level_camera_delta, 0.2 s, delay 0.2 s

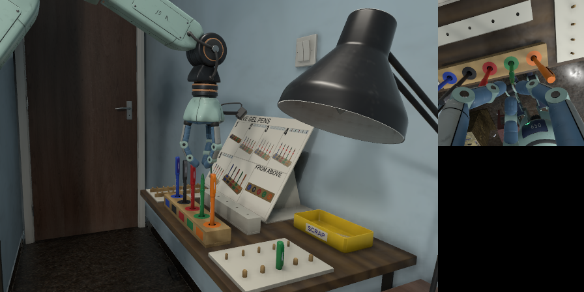R -35 139 767, -1 100 0, -31 0 -95, 16, tips 0 -16 146, 14 8 146, -14 8 147. Base. Camera 309, 0 13 99, 100 -2 0

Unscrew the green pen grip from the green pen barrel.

R501517497500500500499t500501500i500500500m500500500
